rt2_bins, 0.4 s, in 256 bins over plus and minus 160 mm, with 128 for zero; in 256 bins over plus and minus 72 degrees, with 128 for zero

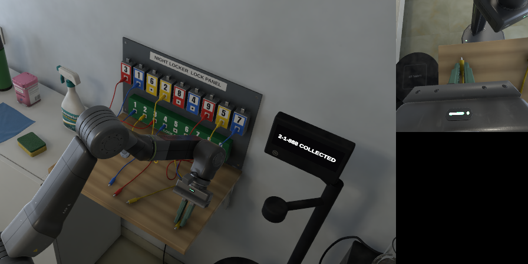R 299 -426 876, -56 25 -79, 41 91 0, 10. Base. Camera -433 -445 1858, 76 1 -65, 12 -99 12

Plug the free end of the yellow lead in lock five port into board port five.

0 147 132 187 134 112 154 255 128 128 128
